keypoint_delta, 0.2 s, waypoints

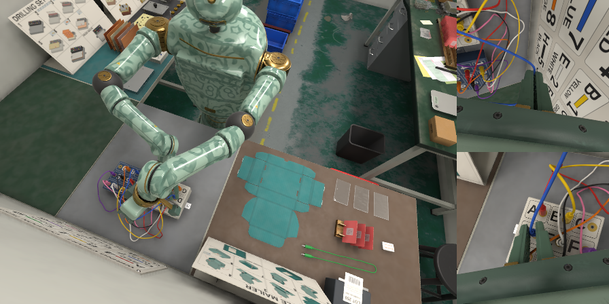R -155 785 207, 9 79 -60, -99 -1 -16, 10. L -243 644 111, -52 82 -25, -40 -50 -77, 2. Base. Camera 875, 5 89 45, 100 -6 0

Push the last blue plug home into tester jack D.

R500503500489501498510501502 L500500499502503504498499498 B500500500
